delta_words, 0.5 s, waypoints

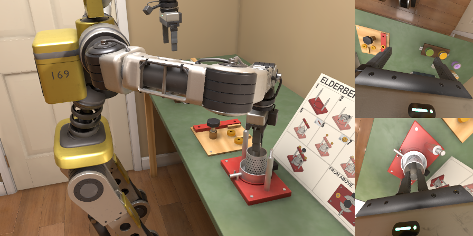R 210 497 774, 1 100 0, 43 0 90, 17. L -37 323 1229, 0 100 0, -28 0 96, 110. Base. Camera 1417, -1 46 89, 100 3 0

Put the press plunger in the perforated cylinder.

R down 5 tipaway 0 close 17 L right 0 B500500500
